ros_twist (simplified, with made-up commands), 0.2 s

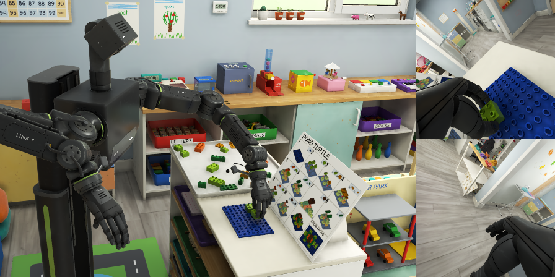R 278 -442 272, -1 0 -100, 92 -39 -1, 81, tips 13 -10 103, 18 89 104, 3 90 105, -11 90 102, -24 88 86. L 568 121 41, 0 0 -100, -49 87 0, 26, tips 13 -19 105, 20 -58 105, 6 -58 105, -9 -36 47, -18 -35 43. Base. Camera 675 -1260 910, -19 90 -40, 97 23 5

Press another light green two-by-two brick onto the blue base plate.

right_twist: {linear: {x: 0.000, y: 0.000, z: 0.000}, angular: {x: 0.00, y: 0.00, z: 0.00}}
right_gripper: {position: 0.081}
right_thumb: {thumb_x: 0.000, thumb_y: 0.000, thumb_z: 0.000}
right_index: {index_x: 0.000, index_y: 0.000, index_z: 0.000}
right_middle: {middle_x: 0.000, middle_y: 0.000, middle_z: 0.000}
right_ring: {ring_x: 0.000, ring_y: 0.000, ring_z: 0.000}
right_little: {little_x: 0.000, little_y: 0.000, little_z: 0.000}
left_twist: {linear: {x: 0.000, y: 0.000, z: 0.000}, angular: {x: 0.00, y: 0.00, z: 0.00}}
left_gripper: {position: 0.011}
left_thumb: {thumb_x: 0.000, thumb_y: -0.010, thumb_z: -0.005}
left_index: {index_x: -0.002, index_y: 0.006, index_z: -0.003}
left_middle: {middle_x: 0.000, middle_y: 0.000, middle_z: 0.000}
left_ring: {ring_x: 0.000, ring_y: 0.000, ring_z: 0.000}
left_little: {little_x: 0.000, little_y: 0.000, little_z: 0.000}
cmd_vel: {linear: {x: 0.000, y: 0.000}, angular: {z: 0.00}}
